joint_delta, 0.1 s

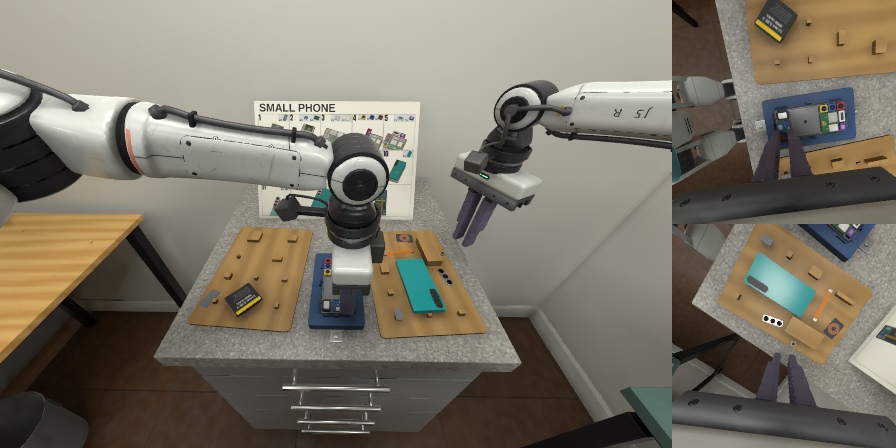R joints 117 40 -122 82 -68 80 -81, 531 -274 67, 0 0 -100, 90 44 0, 14. L joints 106 9 -102 98 105 -80 -6, 392 -19 39, 1 1 -100, 100 -2 1, 14. Torso joints 311. Base. Head 0 40. Camera 155 0 419, 77 0 -64, 0 -100 0

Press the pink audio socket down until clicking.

R500500500501500500500500 L494493500476499496484500 B500500500 E501500
